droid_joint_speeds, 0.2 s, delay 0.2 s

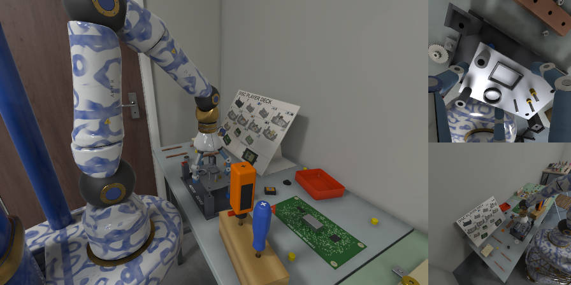R joints 3 2 12 131 -1 47 110, 363 44 65, -1 0 -100, -20 -98 1, 103, tips 0 -60 147, 52 30 147, -51 29 147. Torso joints 466. Base. Camera 15 -443 437, 56 73 -40, 79 -61 0

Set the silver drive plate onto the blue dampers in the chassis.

[-0.01, 0.16, -0.01, 0.09, -0.05, -0.25, 0.05, 0.38, 0.000, 0.000, 0.000, 0.000, 0.000, 0.000, 0.000, 0.000, 0.000, 0.000, 0.000, 0.000, 0.00]
